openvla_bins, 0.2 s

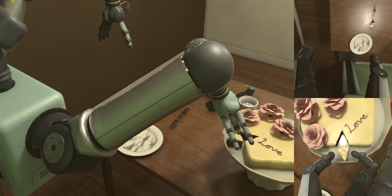R 300 88 995, 50 70 51, 0 59 -81, 39, tips 0 -30 145, 23 102 129, 0 28 146, -23 102 129. L -127 -243 1245, 4 82 56, 76 34 -55, 126, tips 0 76 145, 23 -74 147, 0 -74 147, -23 -74 147. Camera 891, -4 -83 -56

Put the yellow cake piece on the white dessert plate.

128 132 130 111 124 135 81 128 128 128 128 128 128 128 128 128 128 128 128 128 128 128 128 128 128 255 128 128 128 128 128 128 128 128 128 128 128 128
